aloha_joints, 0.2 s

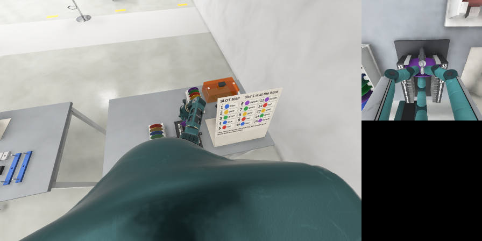R joints 32 25 63 38 -89 94, 478 -172 910, -7 1 -100, -59 -81 3, 15, tips 0 -15 152, 13 7 152, -15 8 152. Torso joints 845. Base. Camera 91 -18 1719, 44 -13 -89, -28 -96 0
[0.554, 0.439, 1.103, 0.666, -1.547, 1.646, 0.10, 0.000, -0.015, 0.152, 0.013, 0.007, 0.152, -0.015, 0.008, 0.152, 0.845, 0.000, 0.000, 0.000]

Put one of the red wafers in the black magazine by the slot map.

[0.554, 0.439, 1.107, 0.666, -1.549, 1.648, 0.14, 0.000, -0.018, 0.152, 0.016, 0.009, 0.152, -0.017, 0.010, 0.152, 0.845, 0.000, 0.000, 0.000]
